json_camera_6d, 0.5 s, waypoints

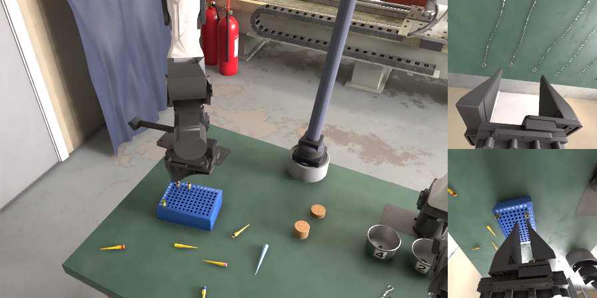R -107 58 910, 1 75 66, 28 -64 72, 17. L 288 282 602, 3 74 67, 86 31 -39, 75. Camera 730, 0 -75 -66
{"right": {"position": [-0.107, 0.058, 0.910], "rotation": [-0.960, -0.179, 0.213, 0.279, -0.636, 0.720], "gripper": 0.017}, "left": {"position": [0.288, 0.282, 0.602], "rotation": [0.501, -0.589, 0.634, 0.865, 0.314, -0.392], "gripper": 0.075}}

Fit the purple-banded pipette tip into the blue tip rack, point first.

{"right": {"position": [-0.103, 0.061, 0.927], "rotation": [-0.960, -0.176, 0.219, 0.280, -0.642, 0.714], "gripper": 0.017}, "left": {"position": [0.288, 0.282, 0.602], "rotation": [0.501, -0.589, 0.634, 0.865, 0.314, -0.392], "gripper": 0.075}}
